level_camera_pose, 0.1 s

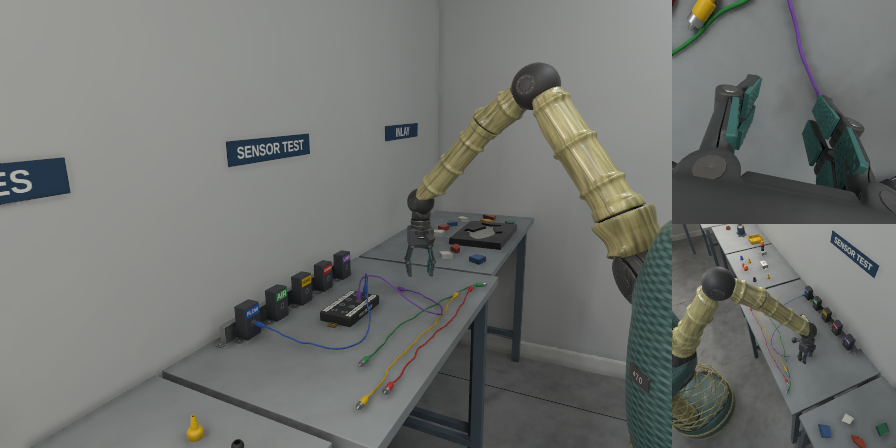R 260 514 1468, -1 100 1, -100 -1 3, 56. Base. Camera 590, -1 23 97, 100 4 0
R565628617499600501400499503056 B500500500

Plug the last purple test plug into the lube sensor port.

R564628617499600501400499497056
